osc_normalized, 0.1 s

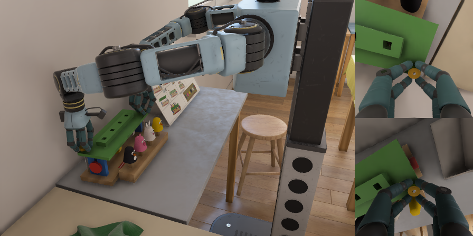R 482 2 123, 0 1 -100, -38 -93 -1, 3, tips 19 -10 131, 19 10 131, -19 11 131, -19 -12 131. L 542 293 122, 0 0 -100, -34 94 0, 3, tips 18 9 131, 19 -10 131, -19 -11 131, -19 10 131. Base. Camera -39 902 631, 34 -81 -47, -93 -37 -3

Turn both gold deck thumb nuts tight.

[0.000, 0.000, 0.000, -0.003, 0.010, -0.197, 1.00, 0.000, 0.008, 0.000, 0.000, -0.007, 0.000, 0.000, -0.006, 0.000, 0.000, 0.000, 0.000, 0.000, 0.000, 0.000, 0.000, 0.001, -0.195, 1.00, 0.000, -0.008, 0.000, 0.000, 0.007, 0.000, 0.000, 0.013, 0.000, 0.000, -0.008, 0.000, 0.000, 0.000, 0.000]
